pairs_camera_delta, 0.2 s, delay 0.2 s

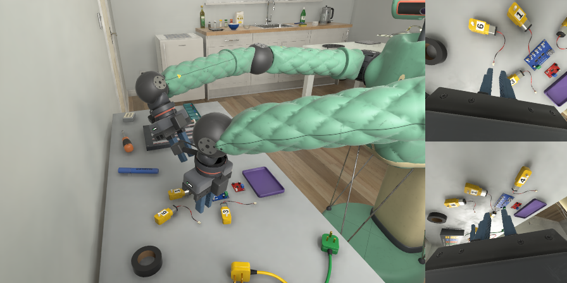R -74 38 762, 43 89 17, 55 -41 73, 24. L -21 152 647, -13 79 60, 69 -37 63, 16. Camera 507, -2 -88 -48

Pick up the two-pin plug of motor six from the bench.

R: position x=+0 y=-1 z=+0 | L: position x=-6 y=+35 z=+15 rotation rx=-8.4 ry=+3.1 rz=-7.4
